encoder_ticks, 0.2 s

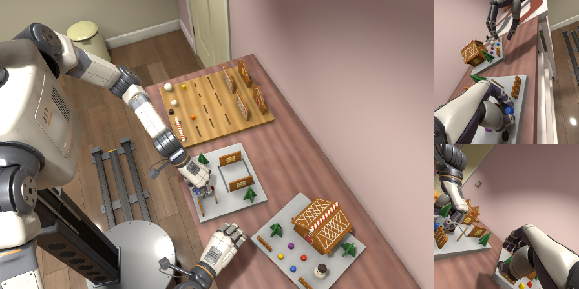R joints -3 51 -26 95 -27 25 67, 490 -228 111, 46 49 -74, 52 53 67, 30, tips 15 24 124, 21 69 126, 4 69 125, -12 70 122, -27 72 109. L joints 27 25 -70 103 16 -57 32, 416 -23 36, -2 -1 -100, -75 66 1, 14, tips 15 -30 125, 24 -58 127, 7 -61 125, -10 -43 58, -21 -41 53. Torso joints 889. Base. Camera 463 -589 1070, 4 59 -81, 98 -16 -7
2011,2627,1748,3127,1739,2334,2805,30,15,24,124,21,69,126,4,69,125,-12,70,122,-27,72,109,2353,2330,1254,3221,2232,1398,2409,14,15,-30,125,24,-58,127,7,-61,125,-10,-43,58,-21,-41,53,889,0,0,2048

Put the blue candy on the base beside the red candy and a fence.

2010,2627,1748,3128,1739,2334,2805,30,15,24,125,21,69,126,4,69,125,-12,70,122,-27,72,109,2365,2340,1264,3263,2249,1361,2409,36,15,-21,124,24,-73,126,7,-72,125,-10,-41,62,-21,-40,56,889,0,0,2048
